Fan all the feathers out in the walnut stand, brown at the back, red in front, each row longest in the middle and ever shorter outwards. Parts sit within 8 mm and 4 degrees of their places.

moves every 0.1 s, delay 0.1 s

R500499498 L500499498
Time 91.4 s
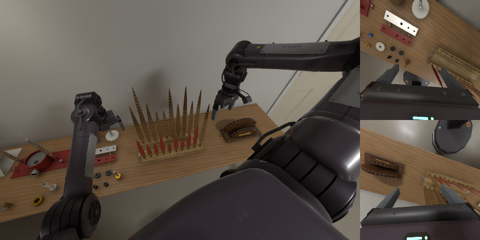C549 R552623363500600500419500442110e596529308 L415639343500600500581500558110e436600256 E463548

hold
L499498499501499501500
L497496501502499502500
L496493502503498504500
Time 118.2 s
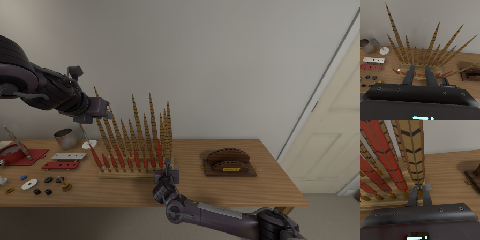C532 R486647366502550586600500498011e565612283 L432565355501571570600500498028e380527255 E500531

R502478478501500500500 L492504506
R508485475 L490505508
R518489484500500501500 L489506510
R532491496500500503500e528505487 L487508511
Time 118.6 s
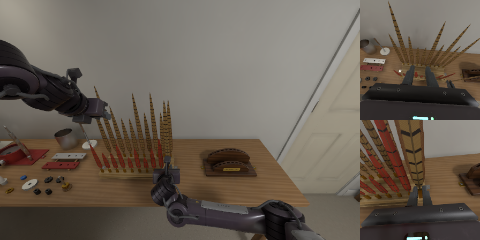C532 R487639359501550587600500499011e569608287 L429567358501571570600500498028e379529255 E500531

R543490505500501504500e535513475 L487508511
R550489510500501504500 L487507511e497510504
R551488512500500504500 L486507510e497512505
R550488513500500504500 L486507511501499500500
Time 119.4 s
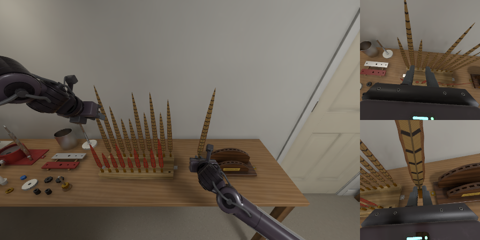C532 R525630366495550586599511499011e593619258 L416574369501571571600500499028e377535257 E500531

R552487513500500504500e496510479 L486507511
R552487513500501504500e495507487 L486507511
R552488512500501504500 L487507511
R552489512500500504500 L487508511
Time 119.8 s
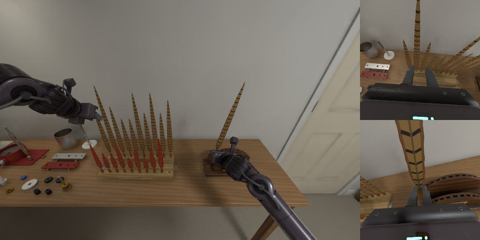C532 R548625372493550586599517499011e593623248 L409578375501571571600500499028e376537258 E500531

R552491511500500504500e505496503 L486508511
R552493509500500504500e507494504 L486507511e501507508
R552497507500500504500e510492503 L486507510
R547500508500500503500e509492505 L487507509
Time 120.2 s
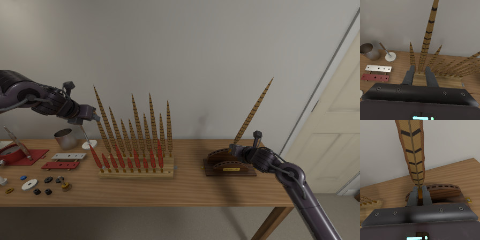C532 R570621376489549586597523499011e596621248 L403582380501571571600500499028e377539261 E500531

R536501511500500502500 L489505508
R522503515500501502500 L491505507
R508506518 L492503506
R499508515 L494503503
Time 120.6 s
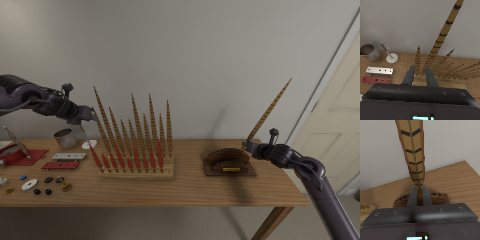C532 R586622381487549586596528498011e599618251 L398585384501571571600500499028e377540263 E500531

R497508508 L497501501
R498506501 L499499499
R500502498
hold
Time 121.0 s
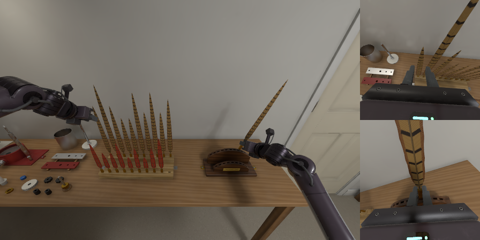C532 R586626386488549586596528498011e598618253 L396586386501571571600500499028e378540263 E500531

R500500499
L500500500
L500501503
R499501499500499500500 L500503507
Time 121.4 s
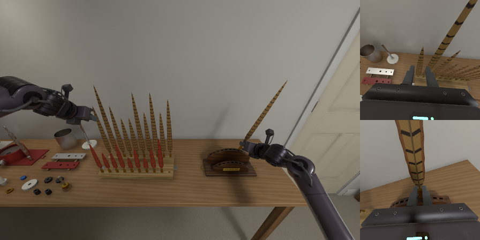C532 R586626386488549586596528498011e597618253 L396586386501571571600500499028e378540263 E500531

R499503499 L500505513
R499504499 L500507517
R499504499 L501506518
R499505499 L500506515
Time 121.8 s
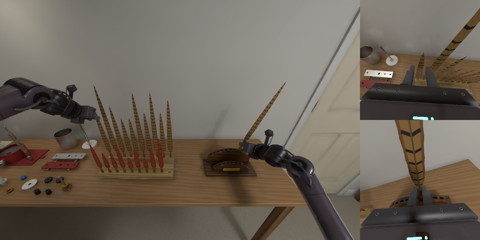C532 R585627386487549586596528499011e597618253 L396588392501571571600500499028e380540268 E500531

R499505498 L500503509
L500501503
hold
hold
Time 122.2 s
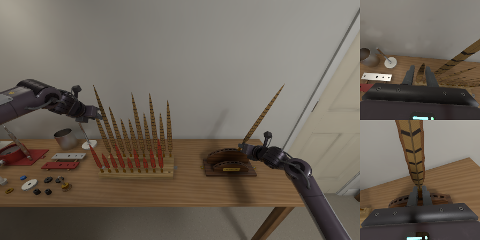C532 R584630386487549586596528499011e597619252 L396591396501571571600500499028e383540272 E500531

hold
R500499499
hold
R499499499 L499498499
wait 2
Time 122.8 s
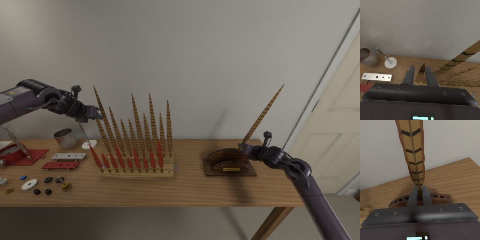C532 R584630386487549586596528499011e597619252 L395590397501571571600500499028e383540272 E500531

L501499498
hold
L500499498500500500484
R498503499
R497507499 L500499499
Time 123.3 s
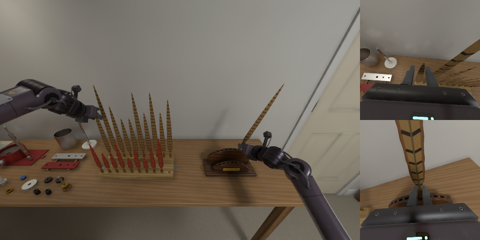C532 R584630386487549586596527499011e597619252 L396590396501571571600500499028e383540272 E500531

R496509499
R497508499
R497506499
R498503499500500500510
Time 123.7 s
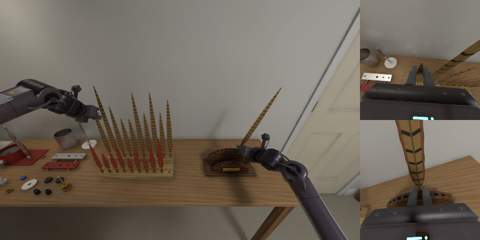C532 R583633386487549586596527499011e596619251 L395590397501571571600500499016e383540273 E500531

R499502499500500500504
hold
hold
hold
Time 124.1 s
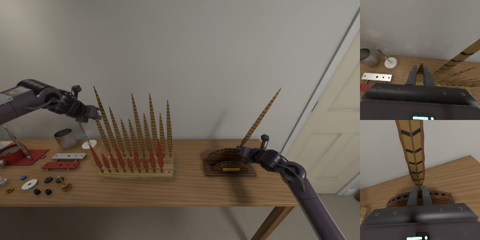C532 R583634386488549587596527498011e596620251 L396590397501571571600500499016e383540273 E500531

R500499499
R501498497e496502501 L500498498
R501497491 L500492498
R500495483 L500484498
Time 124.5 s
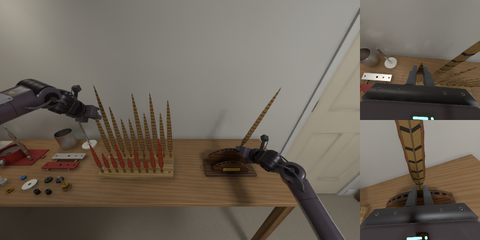C532 R583634385487549586596528498015e596621250 L396590396501571571600500499016e383540272 E500531

R498493476 L501475497e506489502
R493493473500500499511 L501471494e506486500
R485494478500500498500 L500475484
R477496484500500498500 L502483475
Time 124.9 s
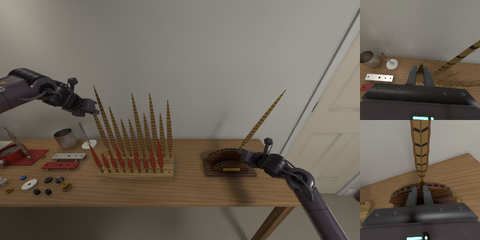C532 R581632377488549586596527498015e597621243 L395581396501571571600500499016e384536271 E500531

R471497489500500497500 L509491472
R468498490500500497500e491506498 L520496475
R468500492501500497500e490506500 L535498484
R468502493501500497500e492505501 L547498493
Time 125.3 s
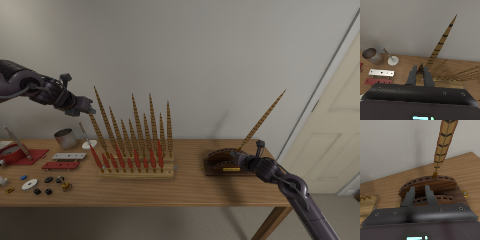C532 R568631371490550586597522498026e595624240 L402576384501571571600500499016e380536264 E500531

R469502494500500497500e493503504 L553499496
R469501495500500497500e494502506 L554499496
R468501494500500496500e495502508 L553498495
R467502494500500496500e495501510 L552498495
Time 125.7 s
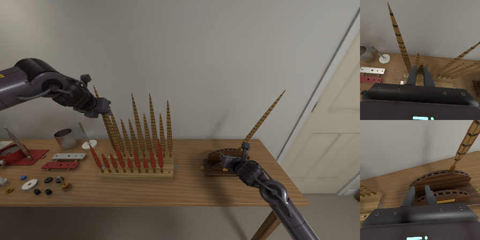C532 R553632369493550586598517498026e592625241 L424576382501571571600500499016e386531270 E500531

R467501494501500497500e496500512 L551498495
R468502494501500497500 L552498495
R468502495500500497500 L553499495e529487521
R468501495500500497500 L552498495e531487521
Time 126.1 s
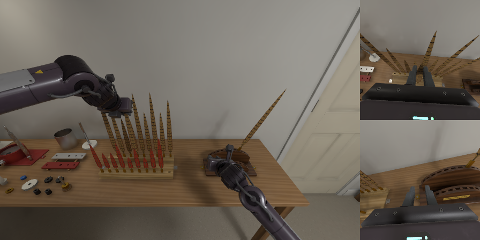C532 R540633367495550587599513498026e591625245 L444576381501571571600500499016e393527277 E500531

R467501495500499496500 L552498495e533489520
R467501494500500496500 L552498495e536491520
R467501494501500497500 L552498495e538492519
R467502494501500497500 L551499495e540493517
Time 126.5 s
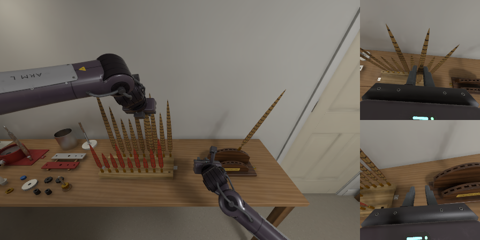C532 R526634366498550586600507499026e589623256 L467575379501571571600500499016e407522285 E500531

R467502494500500497500 L552499495e542495516
R469501495500500497500 L551498495e544497514
R474501498500500497500 L550498496e544498511
R479502502500500498500 L546499496
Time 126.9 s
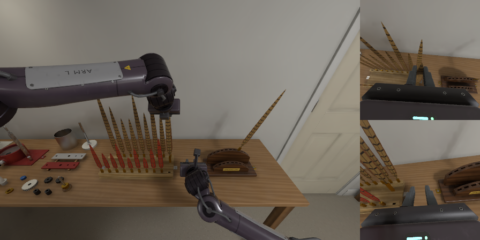C532 R512635364500550587600502499026e583619268 L489575377501571571600500499016e425519291 E500531

R486503511 L535499496
R492504519 L522498496
R497505519 L509498498
R499504515
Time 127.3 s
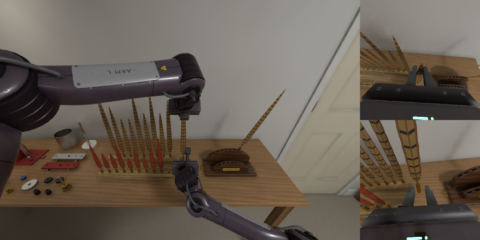C532 R505637369501550587600501498026e576619272 L505575375501571571600500499016e439519293 E500531

R499501508
hold
hold
R500499498
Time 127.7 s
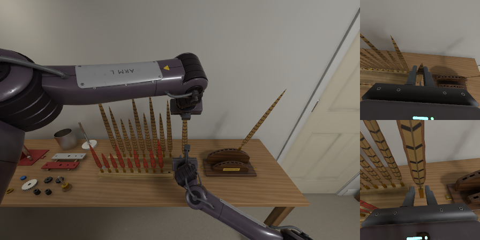C532 R505638374501550587600501499026e574619272 L506575375501571571600500499016e440519293 E500531

hold
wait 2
R500499499500500499500 L498500499
hold
hold
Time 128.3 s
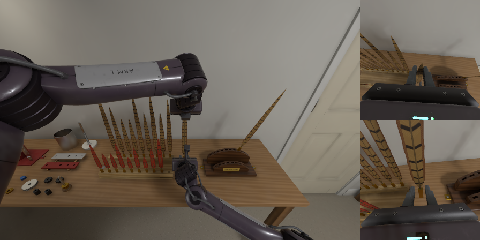C532 R505638374501550586600500499026e574619272 L505575376501571571600500499016e439519293 E500531

hold
R500499499500500500481
hold
hold
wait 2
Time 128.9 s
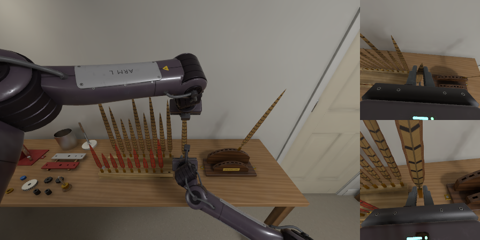C532 R505638374501550586600500499011e574619272 L505575376501571571600500499016e439519293 E500531

hold
R499499499501500500496 L500499498500500500512
R499499499501500500504
R500499499500500500500
hold
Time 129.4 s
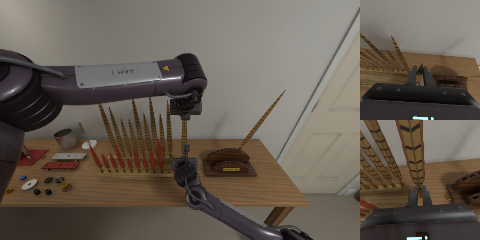C532 R505638374501550587600500499011e574619273 L505575375501571571600500499021e439519293 E500531

hold
hold
R500498502 L499499496
R500496508500500502500 L499498492
R507494510500500503500 L499498485
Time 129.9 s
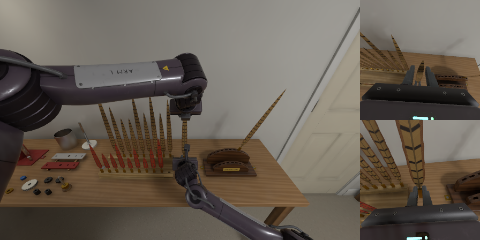C532 R506638375501550586600500499011e574619272 L505575374501571571600500499028e439519293 E500531

R519492507500500504500e504508487 L499498478
R532490503501500505500e512511478 L496499480
R542487499501500506500e516512472 L492503488
R549486498500500506500e515512469 L485508499
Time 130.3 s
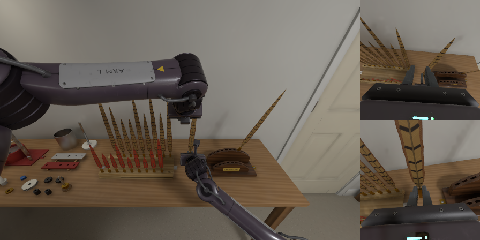C532 R516634378498550587600507499011e576622267 L504575367501571571600500499028e436517292 E500531

R550487498500500506500e509511469 L478513509e484506502
R548487499500500506500 L472516516e481508502
R549486499500500506500 L469518518
R549485498500500506500 L467518519
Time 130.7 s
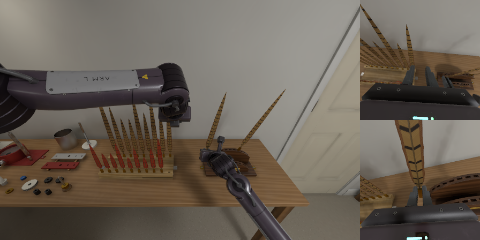C532 R537628377493549587599517499011e581627253 L494581372501571571600500499028e428519292 E500531

R549485497500500507500 L468518519
R550488498500500507500e492504497 L470517517
R551490499500500506500e495501503 L472516516
R550494500499500506500e502497508 L477512513
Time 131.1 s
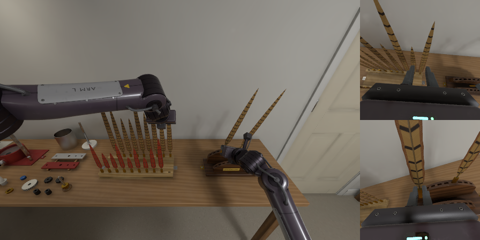C532 R559623376488548587596527499011e579630247 L481589381501571570600500499028e419525293 E500531

R551497501499500506500e509494510 L485508508
R551500503500500506500e513492510 L492503503
R550503503500500506500e515490509
R542504506500500506500e514490511
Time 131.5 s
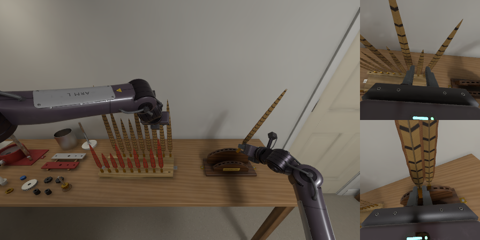C532 R582623377483547586593536499011e582628250 L475592385501571571600500499028e415528293 E500531

R531504511500500504500e511490514 L500499499
R517505515e506491515
R504506517e500493514
R496507513
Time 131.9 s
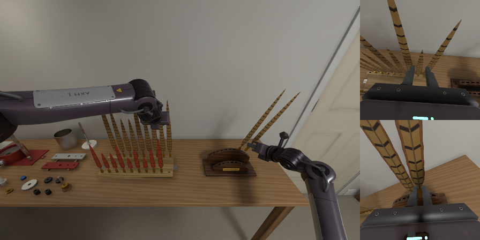C532 R593626382480547586591541499011e586624255 L475592385501571571600500499028e415528293 E500531

R494507506
R495506501
hold
hold
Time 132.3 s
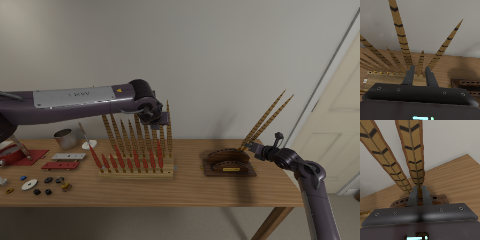C532 R592629385481546586592540499011e586624257 L475592385501571571600500499028e415528293 E500531

hold
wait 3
R498498498
hold
hold
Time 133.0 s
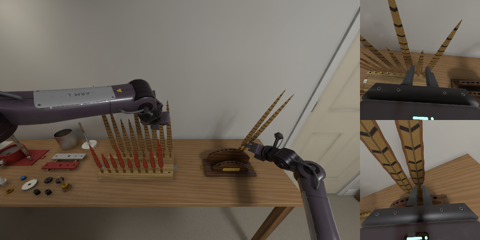C532 R592629385481547586591540499011e585624256 L475592385501571571600500499028e415528293 E500531

hold
R499499499500500501500 L499502504
R499500499 L499504511
R499501499 L499507516
R498503499 L499508518
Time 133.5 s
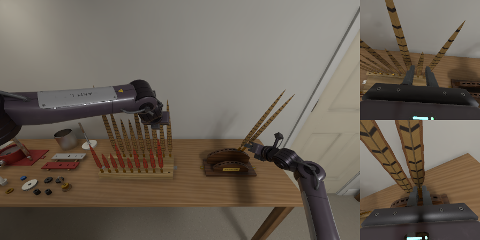C532 R592629385480546586591541499011e585624257 L475593387501571571600500499028e416529294 E500531

R496505499 L499507516e512506507
R496505499 L499505512
R497502498 L499501506
hold
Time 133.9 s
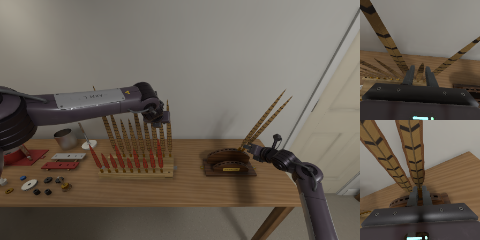C532 R591631385480546586591541499011e585624256 L475597395501571570600500499028e420531296 E500531

hold
hold
hold
hold
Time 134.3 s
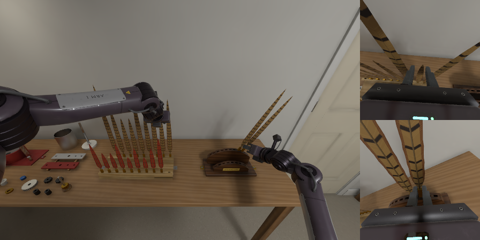C532 R590631385480546586591541499011e585625255 L475597395501571571600500499028e420532296 E500531

R497503499 L499499498500500500485
R495507499
R495509499
R495508499
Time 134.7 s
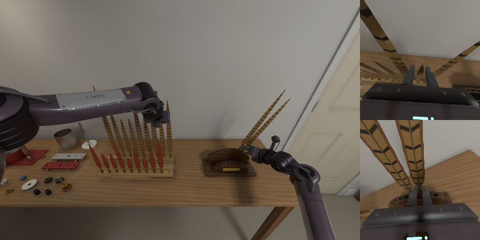C532 R589634385480546586591541499011e584625255 L475597395501571570600500499016e420532296 E500531

R496505499
R498502499500500500510
R498501499500500500504
hold
